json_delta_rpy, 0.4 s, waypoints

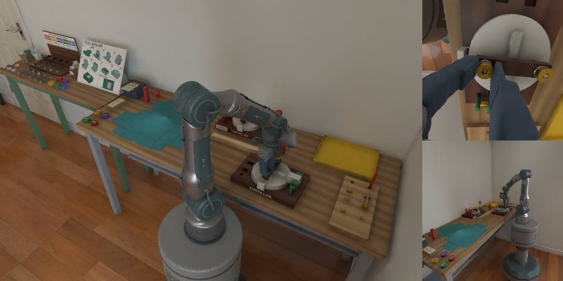R 347 -99 104, 5 0 -100, 99 -10 5, 24. Base. Camera -508 -497 987, 60 50 -62, 63 -78 -2

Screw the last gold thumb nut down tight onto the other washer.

{"arm": {"position": {"x": -6.6, "y": -9.4, "z": -0.1}, "rotation": {"roll": -0.3, "pitch": 0.0, "yaw": -54.6}, "grip": 0.00}, "base": {"forward": 0.1, "left": -0.1, "turn_left": 0.0}}
